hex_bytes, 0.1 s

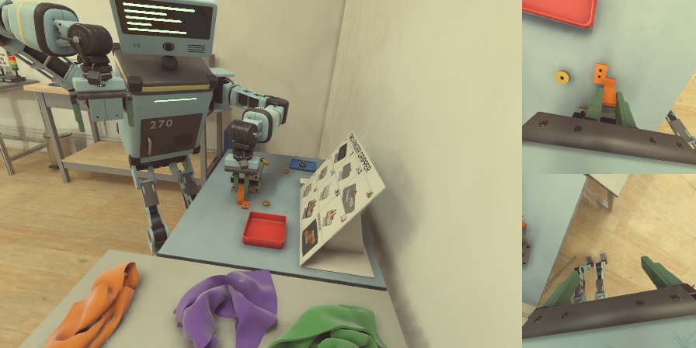R -408 237 727, 0 100 0, -80 0 -60, 110. L -38 477 828, 0 100 0, -99 0 13, 21. Base. Camera 531, 3 45 89, 100 -7 0

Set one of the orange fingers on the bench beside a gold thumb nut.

8008008008008008000007FD7FA800806805800AC0800800800
